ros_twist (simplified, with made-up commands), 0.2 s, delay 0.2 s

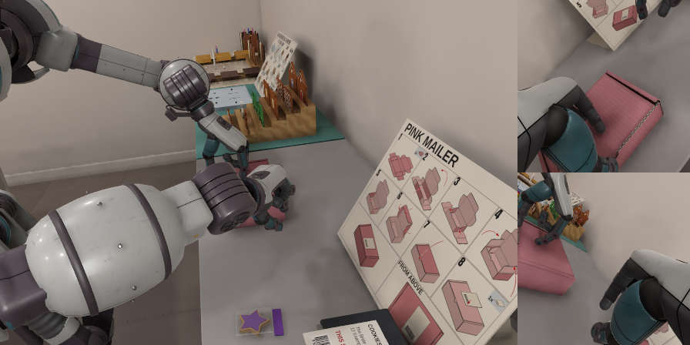R 627 -308 119, 33 30 -90, 49 76 43, 11, tips 22 36 153, 23 80 155, 9 54 93. L 537 -45 88, -14 5 -99, -93 34 15, 25, tips 21 -26 153, 22 -89 154, 8 -54 93. Base. Camera 518 -1003 571, 10 89 -45, 99 -15 -9

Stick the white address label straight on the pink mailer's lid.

right_twist: {linear: {x: -0.033, y: -0.108, z: -0.007}, angular: {x: 0.18, y: -0.24, z: -0.30}}
right_gripper: {position: 0.010}
right_thumb: {thumb_x: 0.000, thumb_y: 0.005, thumb_z: 0.000}
right_index: {index_x: 0.000, index_y: 0.000, index_z: 0.000}
right_middle: {middle_x: 0.000, middle_y: 0.000, middle_z: 0.000}
left_twist: {linear: {x: 0.000, y: 0.000, z: 0.000}, angular: {x: 0.00, y: 0.00, z: 0.00}}
left_gripper: {position: 0.026}
left_thumb: {thumb_x: 0.000, thumb_y: 0.000, thumb_z: 0.000}
left_index: {index_x: 0.000, index_y: 0.000, index_z: 0.000}
left_middle: {middle_x: 0.000, middle_y: 0.000, middle_z: 0.000}
cmd_vel: {linear: {x: 0.000, y: 0.000}, angular: {z: 0.00}}
